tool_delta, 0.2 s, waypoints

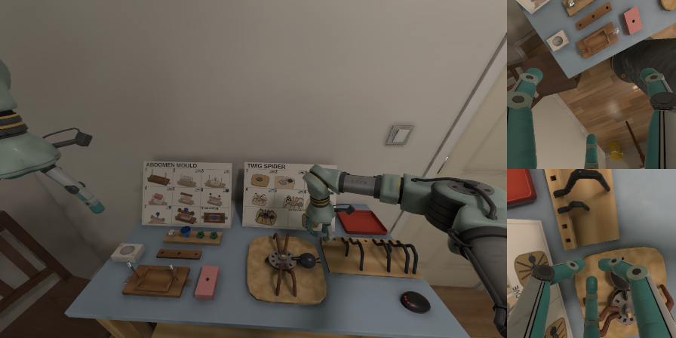R 250 513 420, 22 97 -4, -69 13 -72, 23, tips 0 -20 147, 17 10 147, -17 10 146. L -395 235 255, 0 100 0, 100 0 -1, 142, tips 0 82 147, 71 -41 147, -71 -41 147. Base. Camera 630, 0 50 87, 100 0 0

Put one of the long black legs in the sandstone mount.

R544473512516491448500t500500500i500500500m500500500 L500500500500500500500
